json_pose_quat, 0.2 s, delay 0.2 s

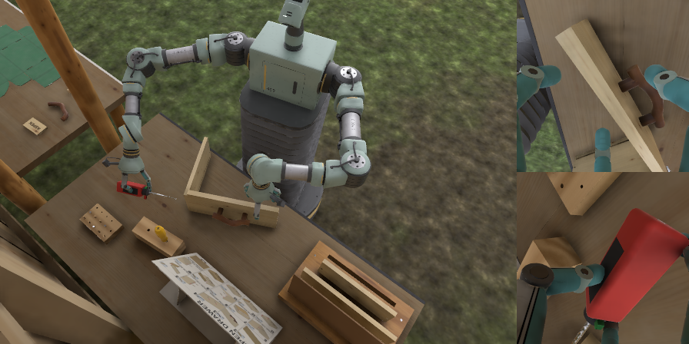R 619 -411 857, 57 12 -82, -82 -4 -57, 81, tips 0 -6 137, 60 44 147, -50 42 150. L 501 88 944, 0 0 -100, 98 21 0, 89, tips 0 53 147, 45 -26 146, -45 -26 147. Base. Camera 1054 302 2141, -48 -20 -86, -41 91 2
{"right": {"position": [0.619, -0.411, 0.857], "rotation": [0.248, -0.701, 0.646, -0.175], "gripper": 0.081, "thumb": [0.000, -0.006, 0.137], "index": [0.060, 0.044, 0.147], "middle": [-0.050, 0.042, 0.150]}, "left": {"position": [0.501, 0.088, 0.944], "rotation": [0.001, 0.628, 0.778, 0.002], "gripper": 0.089, "thumb": [0.000, 0.053, 0.147], "index": [0.045, -0.026, 0.146], "middle": [-0.045, -0.026, 0.147]}, "base": [0.000, 0.000, 0.000]}

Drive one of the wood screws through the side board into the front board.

{"right": {"position": [0.616, -0.397, 0.854], "rotation": [0.238, -0.728, 0.615, -0.188], "gripper": 0.065, "thumb": [0.000, 0.024, 0.107], "index": [0.037, 0.017, 0.151], "middle": [-0.025, 0.009, 0.149]}, "left": {"index": [0.045, -0.026, 0.147]}}
